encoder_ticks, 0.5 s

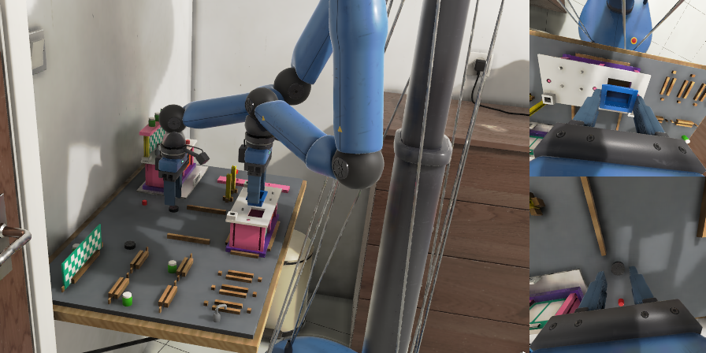R joints -20 17 63 0 -80 20, 501 -64 812, 0 0 -100, 0 100 0, 41. L joints -44 -18 120 0 -102 43, 253 51 915, 0 0 -100, 0 100 0, 57. Torso joints 801. Base. Camera 36 1354 1536, 14 -91 -40, -98 -18 7
1822,2240,2763,2047,1140,2275,41,1552,1838,3418,2050,887,2543,57,801,0,0,2048

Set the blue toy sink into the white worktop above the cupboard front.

1822,2239,2765,2047,1139,2275,41,1556,1836,3378,2050,929,2539,47,801,0,0,2048
